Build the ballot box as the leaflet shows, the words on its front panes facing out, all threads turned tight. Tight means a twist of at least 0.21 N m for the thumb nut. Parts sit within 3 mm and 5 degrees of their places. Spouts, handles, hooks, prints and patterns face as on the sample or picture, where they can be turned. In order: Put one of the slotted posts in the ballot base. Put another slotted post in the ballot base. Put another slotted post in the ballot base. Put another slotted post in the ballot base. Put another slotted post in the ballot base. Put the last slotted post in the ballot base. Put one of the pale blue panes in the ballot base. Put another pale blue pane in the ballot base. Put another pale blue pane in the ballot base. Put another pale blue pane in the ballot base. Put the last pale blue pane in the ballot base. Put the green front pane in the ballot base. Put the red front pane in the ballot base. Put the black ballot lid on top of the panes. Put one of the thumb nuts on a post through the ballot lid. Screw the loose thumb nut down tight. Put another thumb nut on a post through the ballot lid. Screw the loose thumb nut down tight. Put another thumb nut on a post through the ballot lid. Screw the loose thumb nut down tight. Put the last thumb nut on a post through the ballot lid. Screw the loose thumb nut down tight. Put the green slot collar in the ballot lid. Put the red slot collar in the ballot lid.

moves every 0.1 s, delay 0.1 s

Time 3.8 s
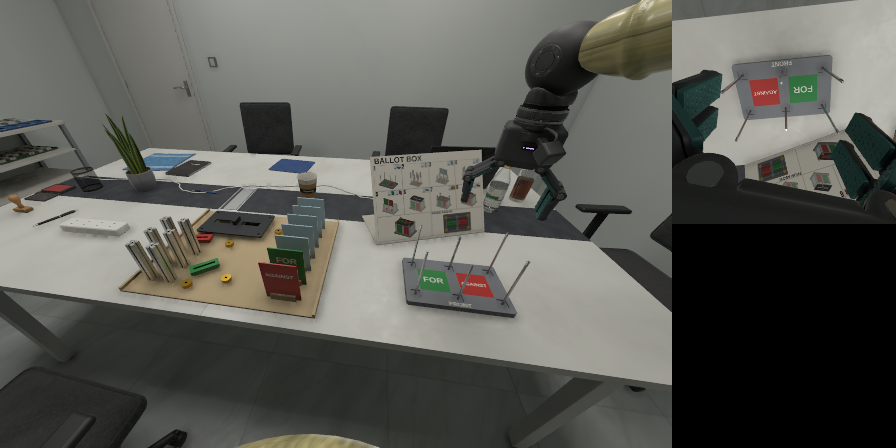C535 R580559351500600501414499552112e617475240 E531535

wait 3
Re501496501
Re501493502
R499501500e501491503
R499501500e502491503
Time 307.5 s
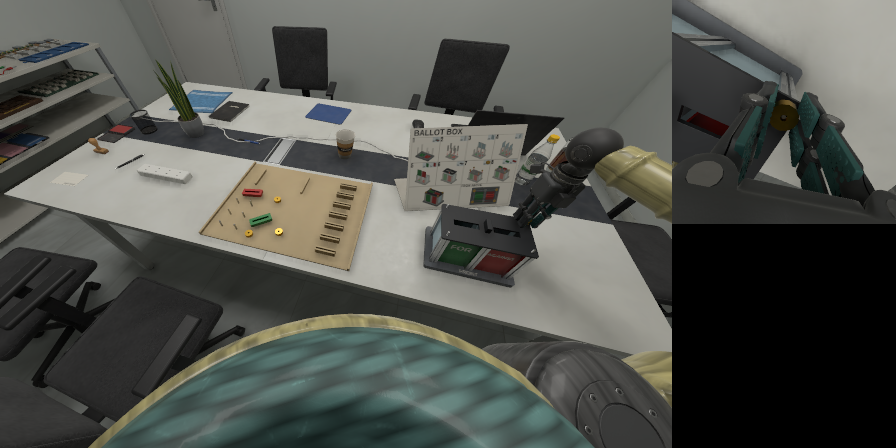C551 R641635364500600501599500485024e681583251 E485551

R499500499500545500500
R499500499500550500500
R499500499500550500500
R499500500500550500500
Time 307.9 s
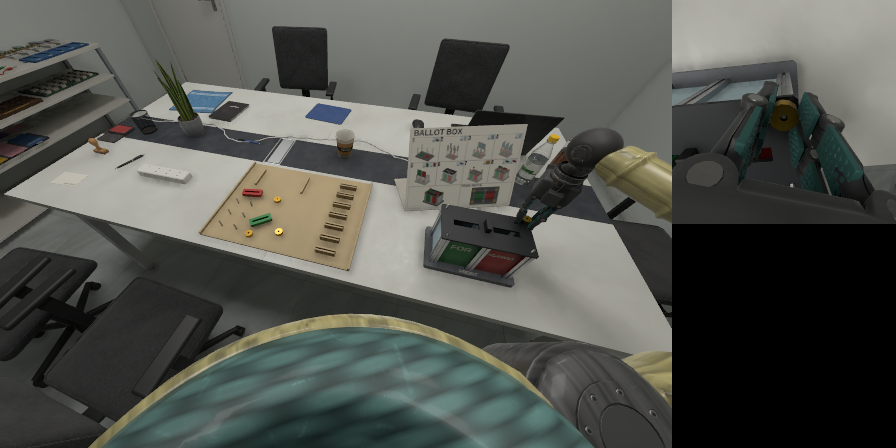C551 R641635364500600501565500424024e681583251 E485551

R499500500500550500500
R499500500500550500500
R499500500500550500500
R499500500500550500500
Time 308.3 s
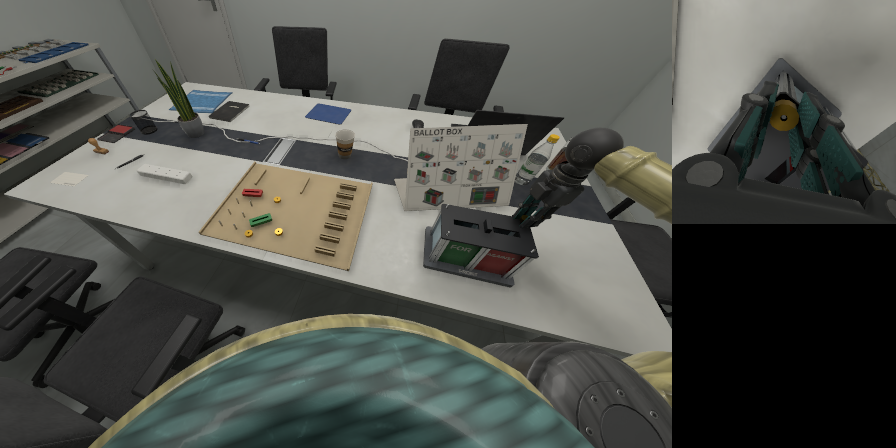C551 R641635364500600501494501400024e681583251 E485551

R499500500500550500500e500504499
R499500500500550500500
R499500500500551500500
R499500500500550500500
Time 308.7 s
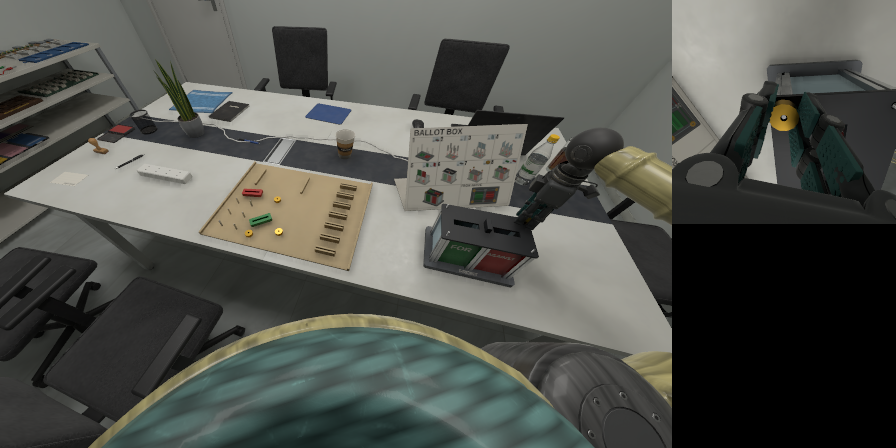C551 R641635364500600501427501432024e681584251 E485551

R499500500500549500500
R499500500500539500500
R499500500500530500500
R499500500500525500500
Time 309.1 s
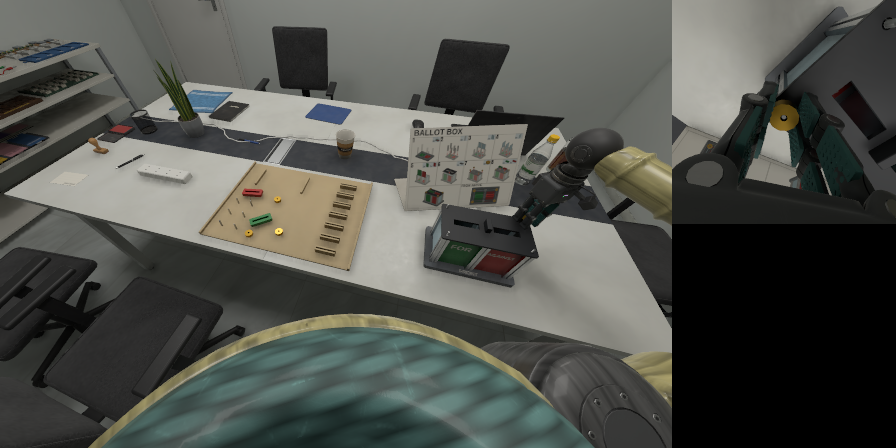C551 R641635364500600501401500486024e681585251 E485551

R499500500500524500500
R499500500500525500500
R499500500500525500500
R499500500500525500500
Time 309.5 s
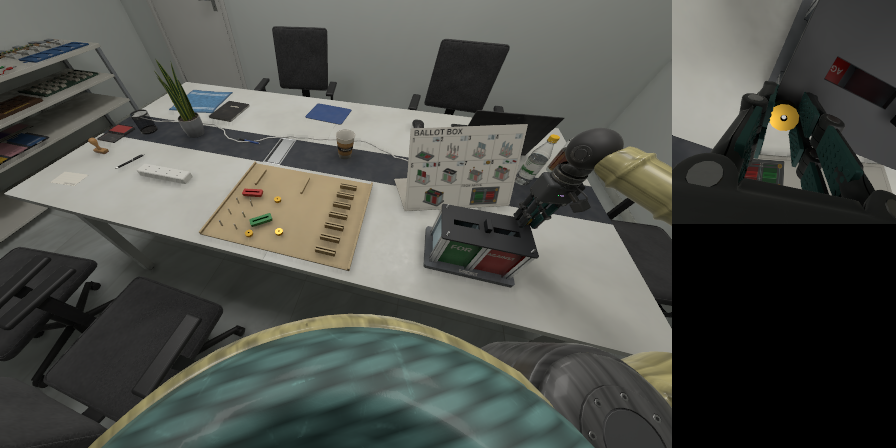C551 R641635364500600501403500523024e681585251 E485551

R499500500500524500500
R499500500500524500500
R500500500501525500500
R499500500501525500500
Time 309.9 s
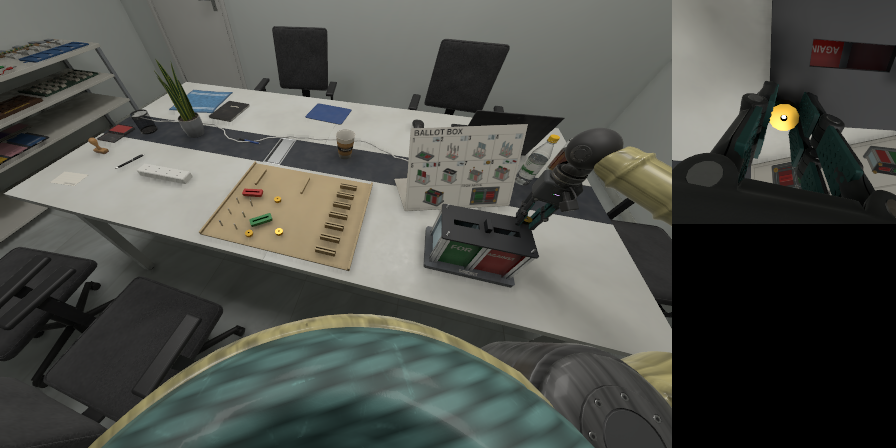C551 R641635364501600501417500556024e681585251 E485551

R499500500500524500500
R499500500500519500500
R499500500500494500500
hold
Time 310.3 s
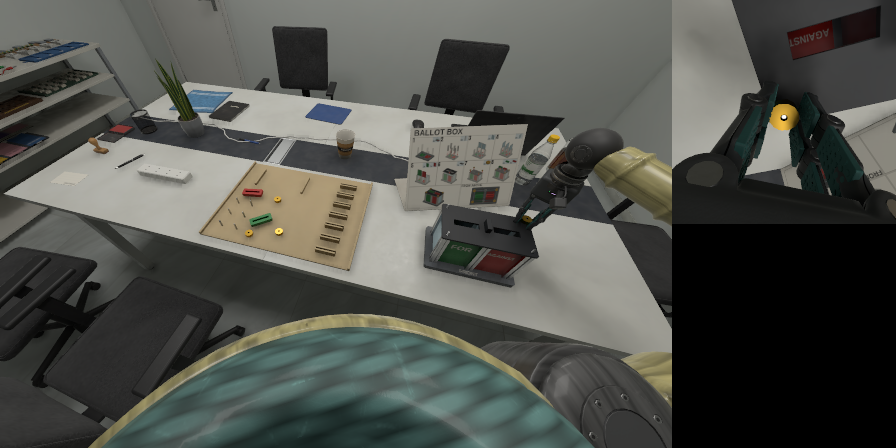C551 R641635364500600501428500569024e681585251 E485551

hold
hold
hold
R499499500500499500520
hold
